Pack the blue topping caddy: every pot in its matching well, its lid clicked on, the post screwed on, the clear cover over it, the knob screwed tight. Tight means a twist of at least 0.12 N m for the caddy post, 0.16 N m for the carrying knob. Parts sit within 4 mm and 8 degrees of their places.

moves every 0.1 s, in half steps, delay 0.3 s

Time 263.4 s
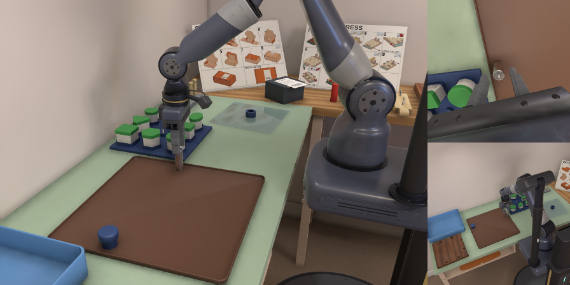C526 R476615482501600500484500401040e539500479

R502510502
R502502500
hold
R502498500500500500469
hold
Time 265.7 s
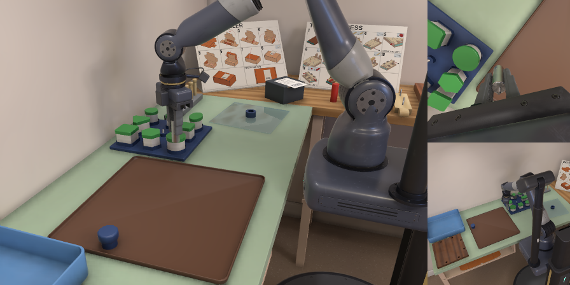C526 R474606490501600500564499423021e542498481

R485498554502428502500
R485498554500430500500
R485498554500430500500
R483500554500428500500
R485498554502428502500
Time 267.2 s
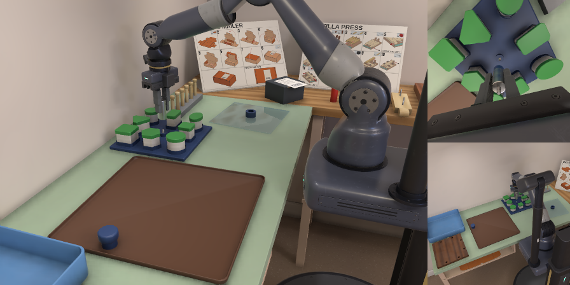C526 R459608532500600500562500578021e530512502

hold
R502498500
hold
R502500500
R502508500
R502516502
R502518502
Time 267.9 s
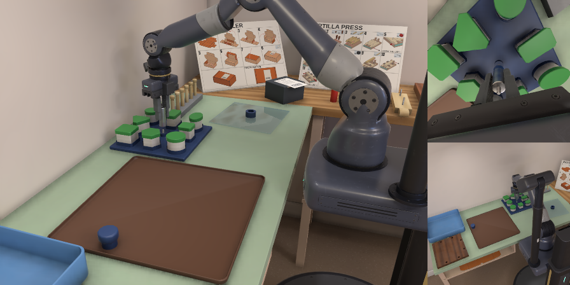C526 R459614533500600500562500578021e528516504

R502516500
R502514500
R502512500
R502506500
hold
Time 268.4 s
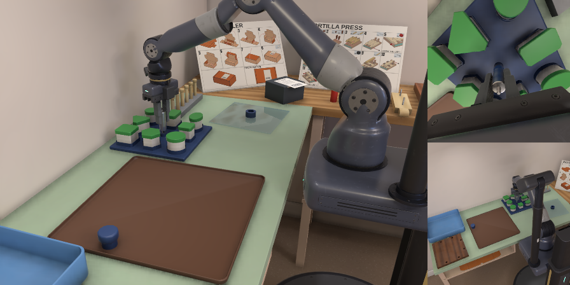C526 R459618533500600500562500578021e527517504

hold
R502502502500546502500
R502502502500592502500
R502502502500606500500
R502502502500610500500
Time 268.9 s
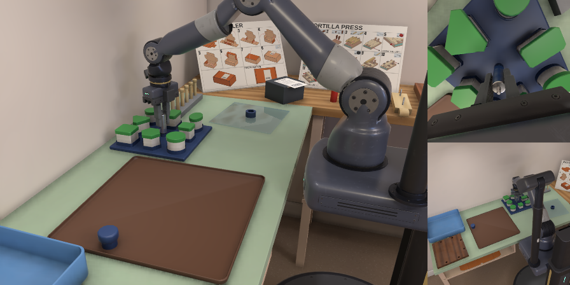C526 R459620533500600500566500575021e526518505

R502502502500610500500
R502502502500610500500
R502502502500610500500
R502502502500610500500
R502502502500610500500
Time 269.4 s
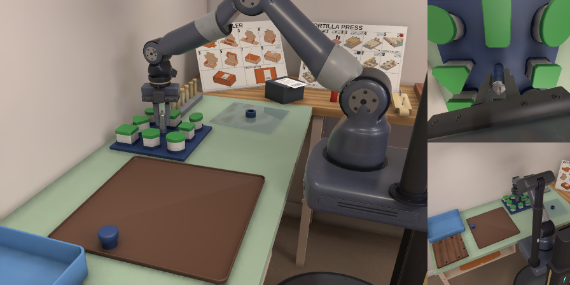C526 R459620533501600500600499495021e526518505

R502502502500608502500
R502502502500610502500
R502502502500610500500
R502502500500608500500
R502502500500610502500
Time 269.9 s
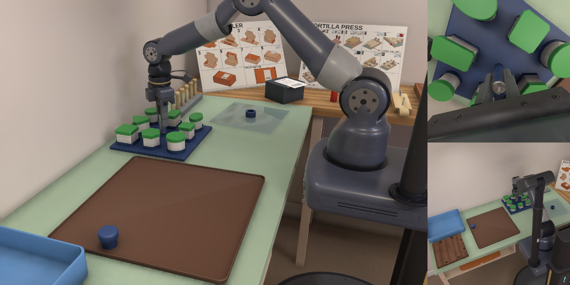C526 R459620533501600500547500412021e526518505

R502502500500608502500
R502502500500610502500
R502502500500610502500
R502502500500610502500
R502502500500610502500
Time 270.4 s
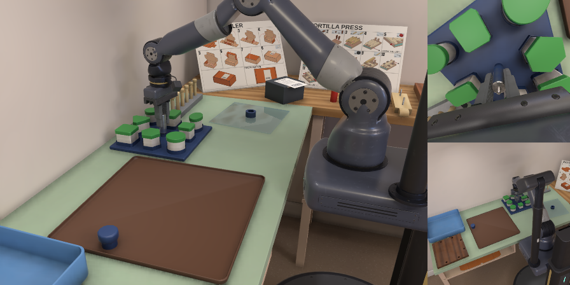C526 R459620533501600500441500419021e526518505

R502502500500608502500
R502502500500610502500
R502502500500608502500
R502502500500610502500
R502502500500610502500
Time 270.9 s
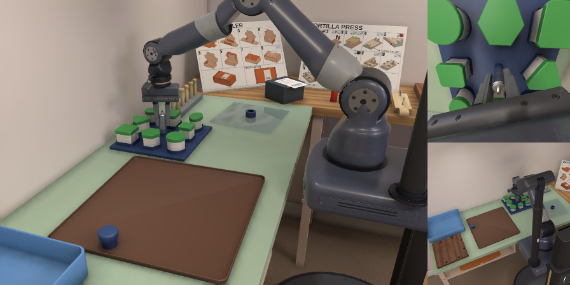C526 R459620533500600499400500509021e526518505

R502502500500610502500
R502502500500610502500
R502502500500610502500
R502502500500602502500
R502502500500564502500
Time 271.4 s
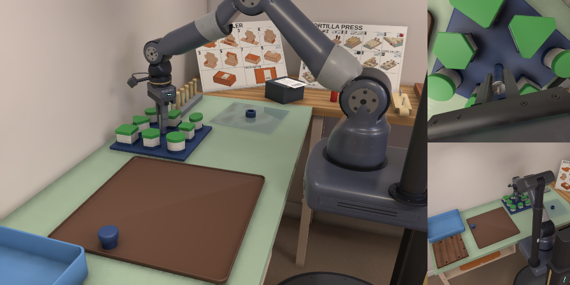C526 R459620533500600500448500585021e526518505

hold
hold
hold
R502502500500500500511
hold
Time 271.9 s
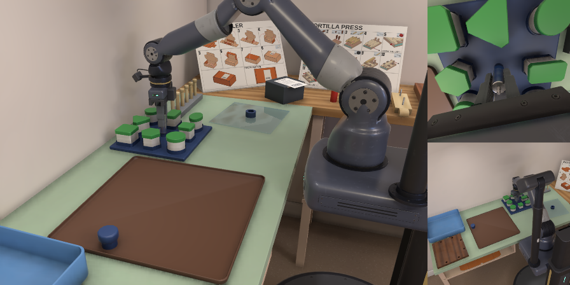C526 R459620533500600500514500599021e526518505

hold
hold
R502496500500476502500
R502498500500432502500
R502498502500404500500
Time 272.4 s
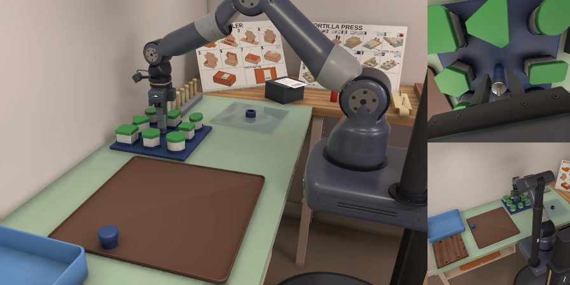C526 R459620533500600500514500599032e526518505

R502498502502394500500
R502498500502394500500
R502498498500390500500
R502498500500390500500
R502498502500394500500
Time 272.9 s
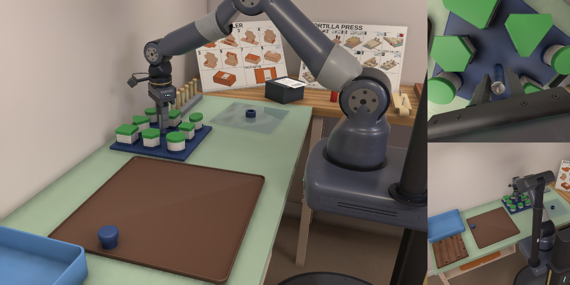C526 R459620533500600500444500583032e526518505

R502498500500392500500
R502498500500392500500
R502498500500392500500
R502498502500392500500
R502498502500390500500
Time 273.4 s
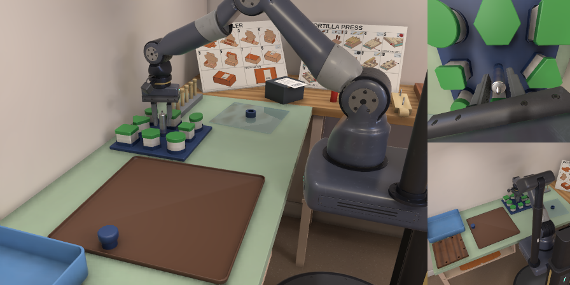C526 R459620533500600499400500494032e526518505

R502498500502392500500
R502498500502392500500
R502498500500392500500
R502498500500392500500
R502498500500394500500
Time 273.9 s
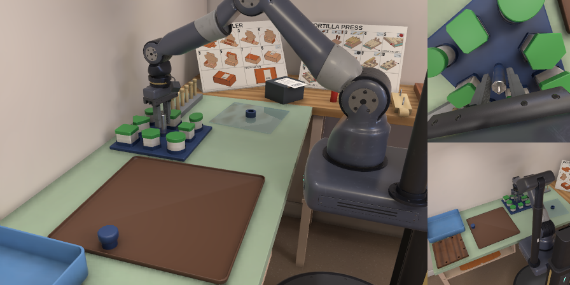C526 R459620533501600500454500411032e526518505

R502498500500392500500
R502498502500392500500
R502498502500392500500
R502498500500392500500
R502498500502392502500
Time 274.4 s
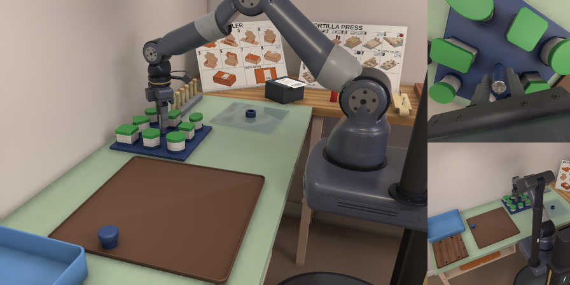C526 R459620533501600500552499414032e526518505

R502498500502392502500
R502498500500392500500
R502500500500392498500
R502498500500392500500
R502498500500392500500
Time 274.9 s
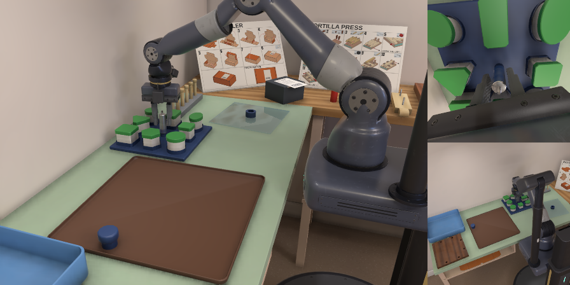C526 R459620533500600501600500500032e526518504

R502498502500416500500
R502498500500460500500
R502498500500490502500
hold
R502498500500500500477
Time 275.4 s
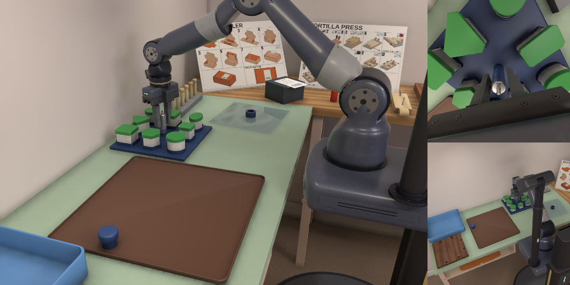C526 R459620534500600500563500578032e526518505

hold
hold
hold
R504500501500526500500
R504500501500570500500
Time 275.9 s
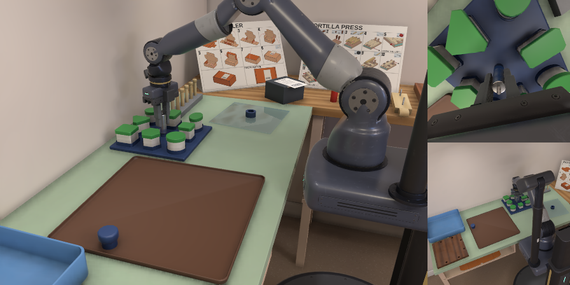C526 R459620533500600500562500579021e526518505

R504500501500598500500
R502500500500606500500
R502500500500608500500
R502500500500608500500
R502500500498610500500
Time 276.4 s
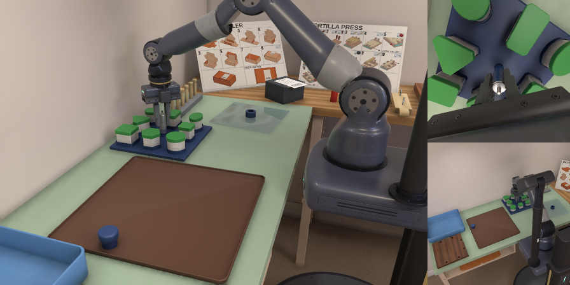C526 R459620534500600501594500535021e526518505

R502500500498610502500
R502500500500608502500
R500500500500608502500
R500500500498608502500
R500500500500608502500
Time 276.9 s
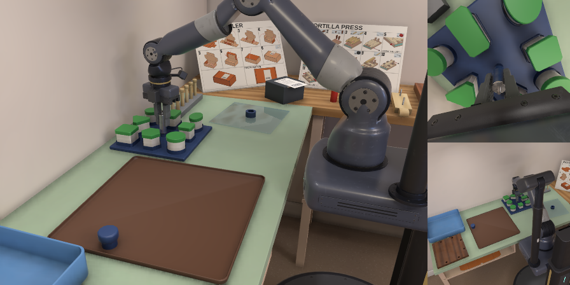C526 R459620533501600501578500438021e526518505

R500500500500608502500
R500500502500608502500
R500500502500610502500
R500500502500608502500
R500500502500608502500
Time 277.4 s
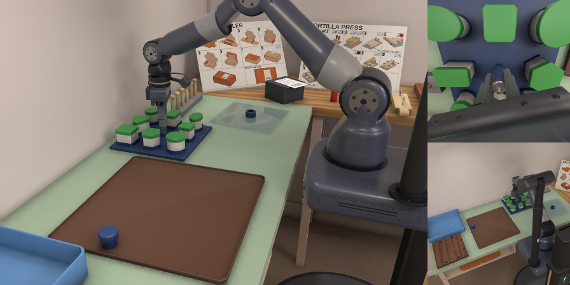C526 R459620533501600500487500401021e526518505

R500500502500606502500
R500500502500608502500
R500500502500610502500
R501500504500610502500
R501500504500608502500
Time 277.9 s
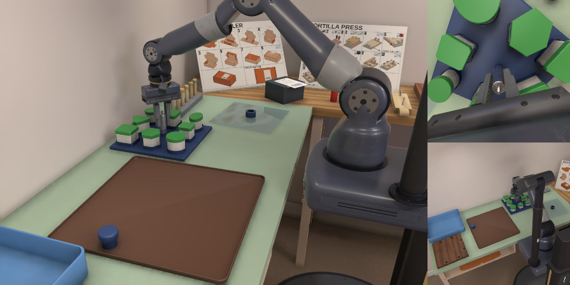C526 R459620533501600499409500459021e526518505

R503500504500610502500
R503500504500610502500
R503500504500608500500
R503500504500608500500
R503500504500608500500
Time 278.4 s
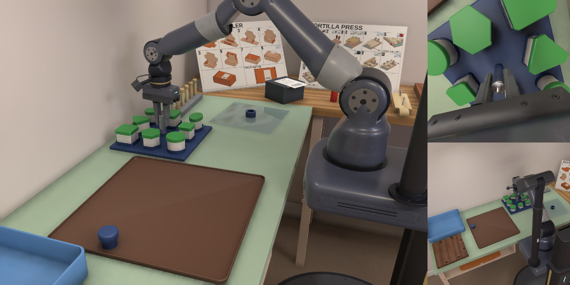C526 R459620533500600499413500549021e526518505

R502500502500608500500
R504500501500584500500
R504500501500540500500
hold
hold
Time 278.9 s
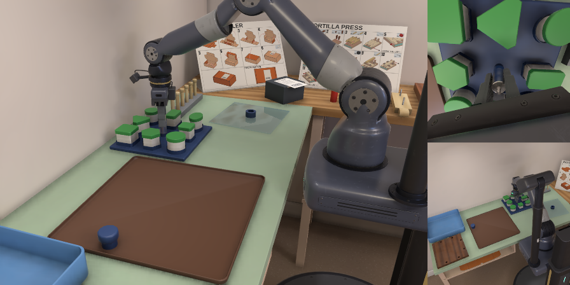C526 R459620533500600500505500600021e526518505

R504500501500500500511
hold
hold
hold
R500498500500492500500
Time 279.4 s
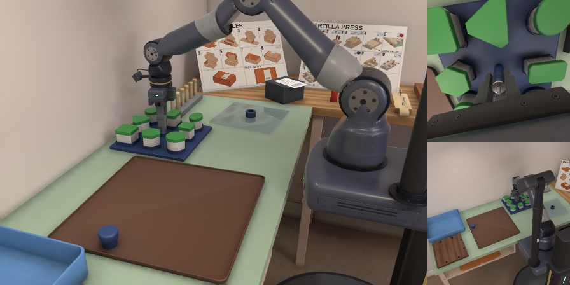C526 R459620533500600500515500599026e526518505

R500498500500454500500
R502498500502412500500
R502496500502396502500
R502496500500392500500
R502498500500392500500
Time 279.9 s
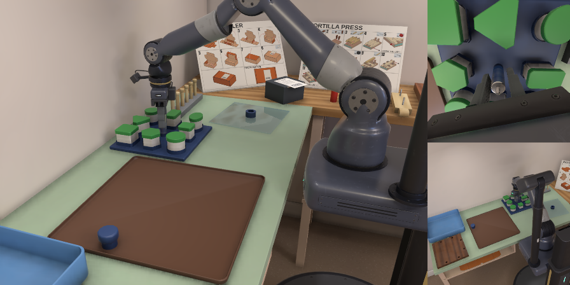C526 R459620534500600500491500600032e526518505

R502500500500392500500
R504498499500392500500
R502498500500394500500
R502498500500392500500
R502500500500390500500
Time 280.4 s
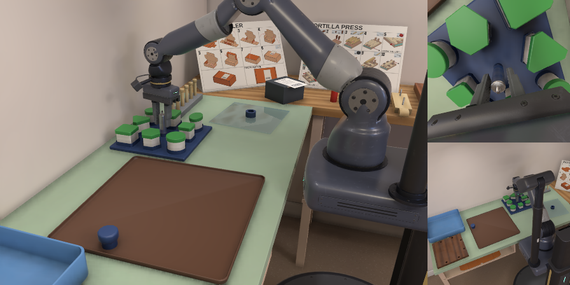C526 R459620533500600500410500544032e526518505

R502498502500390500500
R502498502502394500500
R502498500502392500500
R502498500500392500500
R502498500500394500500
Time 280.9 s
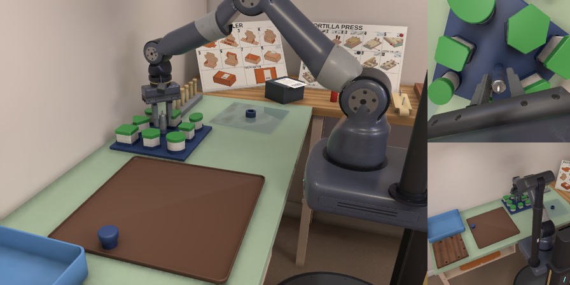C526 R459620534500600499416500446032e526518505

R502498500500390500500
R502498500500392500500
R502498500500392500500
R502498500500392500500
R502498500502392500500
